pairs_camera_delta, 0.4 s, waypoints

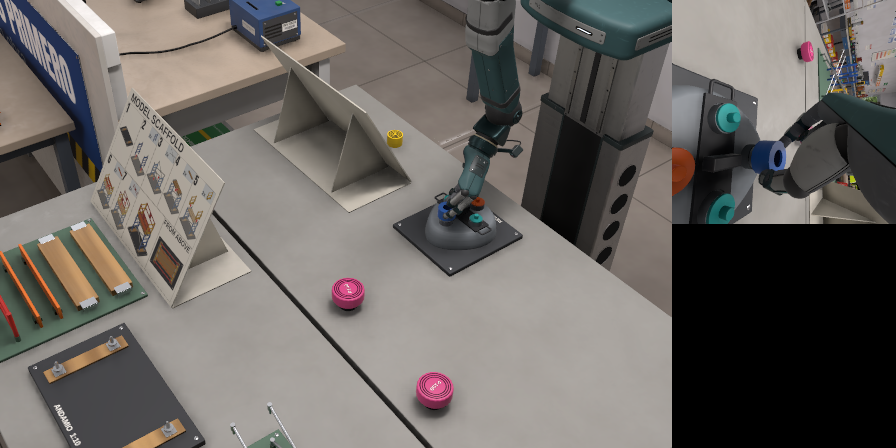R 246 -38 1824, -50 59 64, -17 66 -73, 21, tips 16 22 124, 15 72 125, 6 45 63. Base. Camera 1269, 0 -75 -66

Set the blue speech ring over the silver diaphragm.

position x=+0 y=+12 z=+11 rotation rx=+0.0 ry=+1.4 rz=-0.1 grip=-15 thumb thumb_x=+0 thumb_y=+13 thumb_z=-3 index index_x=+2 index_y=-13 index_z=-3 middle middle_x=+0 middle_y=+0 middle_z=+0 | base forward=+0 left=+0 turn_left=+0.0
